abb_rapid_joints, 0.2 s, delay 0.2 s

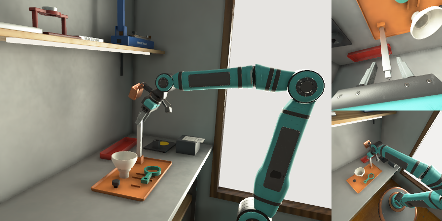R joints -27 -16 113 1 50 -3, 553 247 218, 47 26 -84, -49 87 0, 55. Camera -387 993 503, 71 -68 -19, -69 -72 4
MoveAbsJ [-26.6,-16.1,113.5,1.4,50.1,-3.4], vmax, fine, tool0;
g_MoveTo 54.8;

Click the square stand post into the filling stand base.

MoveAbsJ [-26.7,-14.5,114.7,1.4,47.2,-3.4], vmax, fine, tool0;
